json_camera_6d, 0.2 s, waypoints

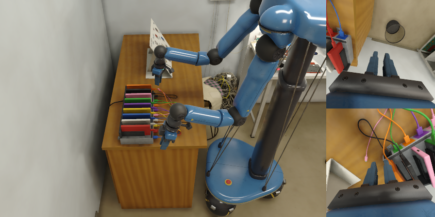R -32 -167 1700, -7 70 71, -41 63 -66, 21. L 1 175 1290, -28 72 63, 9 67 -73, 18. Base. Camera 1915, -1 -73 -68
{"right": {"position": [-0.032, -0.167, 1.700], "rotation": [0.910, 0.338, -0.239, -0.407, 0.629, -0.662], "gripper": 0.021}, "left": {"position": [0.001, 0.175, 1.290], "rotation": [0.955, 0.146, 0.257, 0.094, 0.674, -0.733], "gripper": 0.018}, "base": [0.000, 0.000, 0.000]}

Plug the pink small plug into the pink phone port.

{"right": {"position": [-0.034, -0.187, 1.734], "rotation": [0.833, 0.419, -0.362, -0.552, 0.582, -0.598], "gripper": 0.021}, "left": {"position": [0.001, 0.175, 1.290], "rotation": [0.955, 0.146, 0.257, 0.094, 0.674, -0.733], "gripper": 0.018}, "base": [0.000, 0.000, 0.000]}
